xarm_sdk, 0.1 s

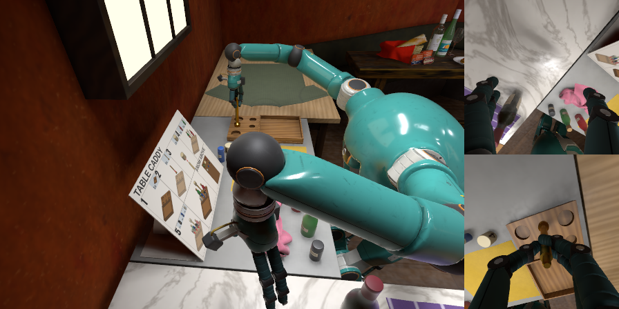R 553 -388 142, -1 0 -100, -37 -93 0, 0, tips 0 -8 144, 12 3 144, -12 13 147. L 498 467 267, 0 -1 -100, 47 -88 1, 126, tips 0 75 145, 12 -74 147, -12 -74 147. Base. Camera 510 730 711, 5 -79 -61, -100 -3 -4
right.set_servo_cartesian([552.5, -388.0, 142.4, 179.8, 0.8, -21.4])
right.set_gripper_position(0)
right.move_thumb(0.0, -8.2, 143.8)
right.move_index(11.5, 2.9, 143.8)
right.move_middle(-11.5, 13.0, 146.8)
left.set_servo_cartesian([498.2, 467.4, 266.7, 179.5, 0.4, 28.1])
left.set_gripper_position(850)
left.move_thumb(0.0, 75.1, 145.4)
left.move_index(11.5, -74.1, 146.5)
left.move_middle(-11.5, -74.1, 146.5)
base.move(0.0, 0.0, 0.0)

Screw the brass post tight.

right.set_servo_cartesian([552.6, -388.0, 141.3, 179.8, 0.5, -27.6])
right.move_thumb(0.0, 13.7, 130.6)
right.move_index(11.5, -6.8, 138.2)
right.move_middle(-11.5, -12.3, 134.7)
left.set_servo_cartesian([497.8, 467.8, 266.7, 179.5, 0.4, 28.1])
base.move(0.1, 0.0, 0.0)
